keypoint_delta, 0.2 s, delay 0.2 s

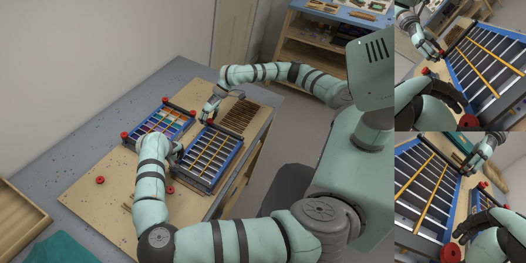R 84 709 717, 0 100 1, -79 0 -61, 34, tips 10 15 104, 20 61 105, 5 62 105. L -41 708 509, 0 100 0, -46 0 -89, 33, tips 18 -16 105, 21 -62 105, 5 -61 105. Base. Camera 784, 4 73 68, 100 -5 0

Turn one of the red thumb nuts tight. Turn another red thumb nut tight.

R504501504483500511521500490t503503500i500500500 L493501494515500499482501501t494499500i500500500m500500500 B500500500
